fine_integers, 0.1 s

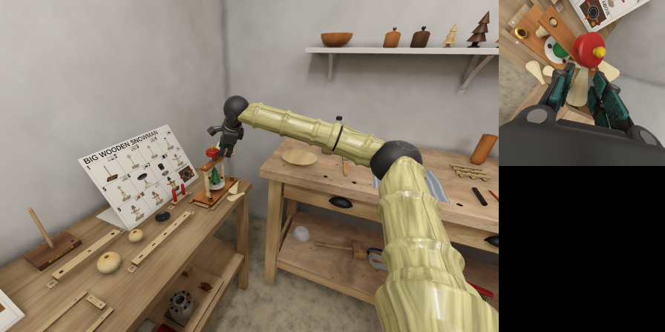R 900 -390 1042, 55 -3 -84, 75 -43 50, 34. Base. Head -31 28. Camera 129 -47 1416, 76 -45 -48, -51 -86 0
89965,-39007,104213,23199,14398,6655,3445,0,0,0,-5369,4958

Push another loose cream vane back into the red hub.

90279,-39316,104167,22648,15394,6980,99,-9,0,-5,-5352,4966
